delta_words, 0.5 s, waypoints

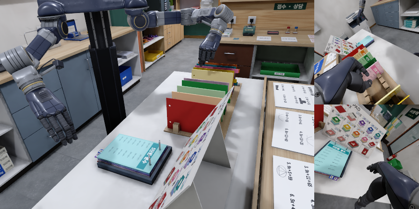R -313 375 547, 0 100 0, 77 0 -64, 96, tips 15 -12 123, 21 106 124, 4 106 125, -13 107 122, -28 104 102. L 195 348 1014, -13 99 8, 55 0 83, 3, tips 15 -34 124, 15 -60 126, 7 -43 74, -10 -40 66, -21 -39 60. Base. Camera 562, -3 48 87, 100 6 0

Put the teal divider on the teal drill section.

R up 1 L right 124 down 34 away 107 tipaway 4 ccw 9 tipleft 6 open 1t500500501i500499499m500499499r500500500l500500500 B500500500
